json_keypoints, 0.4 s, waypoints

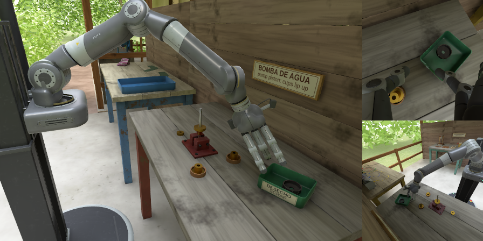R 720 -440 930, 46 -23 -86, -44 -90 0, 58, tips 0 -42 175, 30 124 157, 0 40 178, -30 124 157. Camera 184 -966 1334, 36 85 -40, 92 -38 1
{"arm": {"points": [664.1, -413.0, 1033.4, 736.8, -405.1, 930.5, 702.4, -475.3, 930.5], "thumb": [0.0, -41.9, 175.4], "index": [30.3, 124.0, 157.5], "middle": [0.0, 39.6, 177.9], "ring": [-30.3, 124.0, 157.5]}}

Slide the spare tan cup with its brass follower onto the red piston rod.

{"arm": {"points": [638.2, -329.6, 1021.0, 708.3, -320.8, 916.3, 672.4, -391.0, 916.1], "thumb": [0.0, -40.9, 175.3], "index": [30.3, 123.4, 158.0], "middle": [0.0, 39.1, 178.0], "ring": [-30.3, 124.6, 157.0]}}
